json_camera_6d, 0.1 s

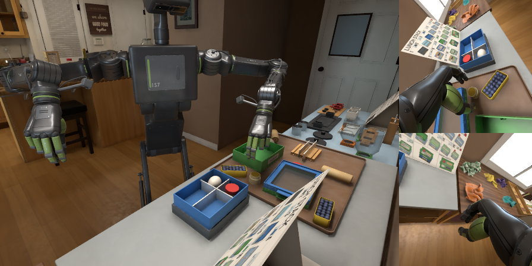R -377 59 593, -3 89 46, 29 45 -85, 17, tips 15 31 125, 24 63 125, 6 63 125, -10 41 66, -21 39 60. L 203 69 820, 0 92 39, 40 -36 84, 60, tips 15 -9 124, 24 -85 126, 6 -84 125, -10 -40 66, -21 -39 59. Base. Camera 512, 0 -92 -40
{"right": {"position": [-0.377, 0.059, 0.593], "rotation": [0.958, -0.108, 0.267, 0.286, 0.450, -0.846], "gripper": 0.017, "thumb": [0.015, 0.031, 0.125], "index": [0.024, 0.063, 0.125], "middle": [0.006, 0.063, 0.125], "ring": [-0.010, 0.041, 0.066], "little": [-0.021, 0.039, 0.060]}, "left": {"position": [0.203, 0.069, 0.820], "rotation": [-0.914, -0.163, 0.371, 0.405, -0.359, 0.841], "gripper": 0.060, "thumb": [0.015, -0.009, 0.124], "index": [0.024, -0.085, 0.126], "middle": [0.006, -0.084, 0.125], "ring": [-0.010, -0.040, 0.066], "little": [-0.021, -0.039, 0.059]}, "base": [0.000, 0.000, 0.000]}

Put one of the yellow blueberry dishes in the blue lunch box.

{"right": {"position": [-0.377, 0.059, 0.593], "rotation": [0.958, -0.108, 0.267, 0.286, 0.451, -0.845], "gripper": 0.017, "thumb": [0.015, 0.031, 0.125], "index": [0.024, 0.063, 0.125], "middle": [0.006, 0.063, 0.125], "ring": [-0.010, 0.040, 0.066], "little": [-0.021, 0.039, 0.059]}, "left": {"position": [0.178, 0.089, 0.830], "rotation": [-0.979, -0.087, 0.187, 0.206, -0.394, 0.896], "gripper": 0.060, "thumb": [0.015, -0.009, 0.124], "index": [0.024, -0.085, 0.126], "middle": [0.006, -0.084, 0.125], "ring": [-0.010, -0.040, 0.066], "little": [-0.021, -0.039, 0.060]}, "base": [0.000, 0.000, 0.000]}
